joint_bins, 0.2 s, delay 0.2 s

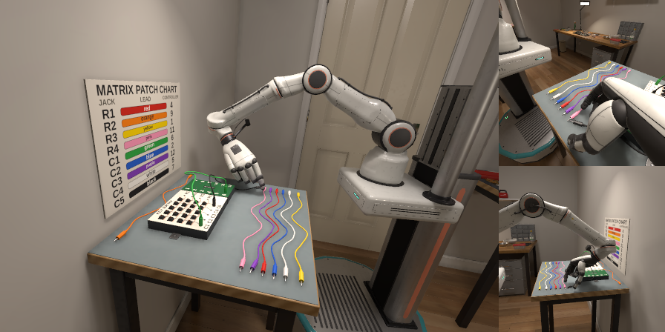R joints 7 56 69 -118 -121 109, 546 -7 35, -48 -17 -86, -35 94 0, 47, tips 22 20 177, 21 113 178, 9 62 105, -14 58 93, -31 56 84. Torso joints 516. Base. Camera 587 861 413, 0 -94 -34, -100 -3 9

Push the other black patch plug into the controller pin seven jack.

128 128 128 128 129 128 85 128 129 127 128 126 124 128 128 128 128 128 128 128 128 128 128 128 128 128
